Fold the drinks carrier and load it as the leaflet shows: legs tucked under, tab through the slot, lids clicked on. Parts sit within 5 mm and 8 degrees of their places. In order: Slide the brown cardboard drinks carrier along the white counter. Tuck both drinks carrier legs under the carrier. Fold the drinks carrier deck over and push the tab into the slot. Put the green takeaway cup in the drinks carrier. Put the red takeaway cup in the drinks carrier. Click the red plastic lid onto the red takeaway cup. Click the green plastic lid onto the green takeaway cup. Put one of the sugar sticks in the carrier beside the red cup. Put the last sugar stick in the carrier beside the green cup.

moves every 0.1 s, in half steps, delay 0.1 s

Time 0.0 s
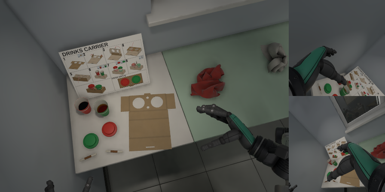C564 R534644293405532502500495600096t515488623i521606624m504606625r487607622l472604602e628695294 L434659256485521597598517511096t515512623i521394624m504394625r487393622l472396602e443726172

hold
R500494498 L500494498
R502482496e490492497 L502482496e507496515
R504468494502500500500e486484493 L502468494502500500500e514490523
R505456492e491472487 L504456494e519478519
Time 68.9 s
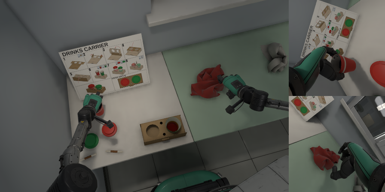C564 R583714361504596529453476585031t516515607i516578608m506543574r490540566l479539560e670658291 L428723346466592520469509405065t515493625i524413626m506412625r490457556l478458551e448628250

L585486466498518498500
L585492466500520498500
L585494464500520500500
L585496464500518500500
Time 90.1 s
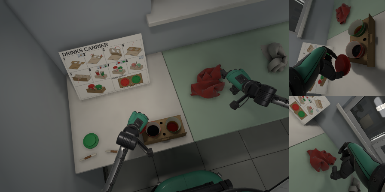C564 R583703361503596529453476585031t516515607i516578608m506543574r490540566l479539560e669666286 L481723321473594522439501421034t515487625i515422625m506455563r490458556l478458551e448693215

L567500493500522498500
L540500495500514498500
L516500497
hold
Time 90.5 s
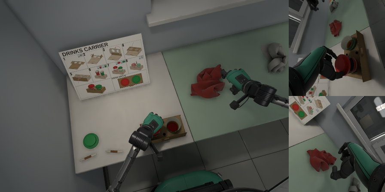C564 R583703361503596529453476585031t516515607i516578608m506543574r490540566l479539560e669666286 L496723319478594526426502433034t515487625i515422625m506455563r490458556l478458551e450696219

L500498500
hold
hold
hold
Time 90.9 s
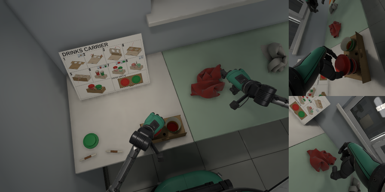C564 R583703361503596529453476585031t516515607i516578608m506543574r490540566l479539560e669666286 L497723319479594527426502433034t515487625i515422625m506455563r490458556l478458551e450696219

L500508500
L498516500
L498520500
L498520500
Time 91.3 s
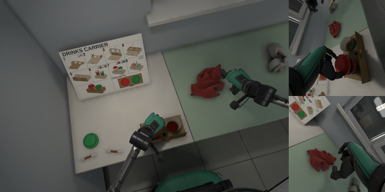C564 R583703361503596529453476585031t516515607i516578608m506543574r490540566l479539560e669666286 L497725319479594527426502433034t515487625i515422625m506455563r490458556l478458551e450696219

L500518500
L500516498
L500512498
L500510500
